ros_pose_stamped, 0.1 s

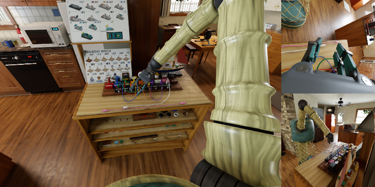R 671 -310 145, -13 77 -63, 67 53 52, 46. Base. Head -29 39. Camera 125 -43 620, 67 -38 -64, -49 -87 0
pose: {position: {x: 0.6708, y: -0.3099, z: 0.1446}, orientation: {x: -0.301, y: -0.850, z: -0.378, w: 0.208}}
gripper: {position: 0.0465}
base: {forward: 0.0000, left: 0.0000, turn_left: 0.000}
head: {pan: -0.514, tilt: 0.689}

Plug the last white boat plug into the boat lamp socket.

pose: {position: {x: 0.6672, y: -0.2887, z: 0.1372}, orientation: {x: -0.372, y: -0.820, z: -0.377, w: 0.217}}
